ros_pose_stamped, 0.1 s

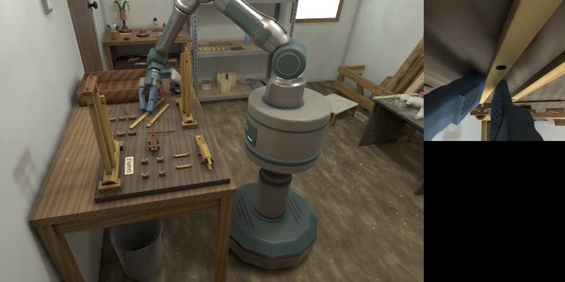R 586 -98 801, 22 73 -65, -86 46 22, 13. Base. Camera 515 975 1356, -15 -81 -56, -98 18 2
pose: {position: {x: 0.5857, y: -0.0984, z: 0.8009}, orientation: {x: -0.430, y: 0.801, z: 0.296, w: 0.295}}
gripper: {position: 0.0131}
base: {forward: 0.0000, left: 0.0000, turn_left: 0.000}

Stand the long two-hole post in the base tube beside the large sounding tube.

pose: {position: {x: 0.5852, y: -0.0974, z: 0.8103}, orientation: {x: -0.427, y: 0.803, z: 0.296, w: 0.293}}
gripper: {position: 0.0102}
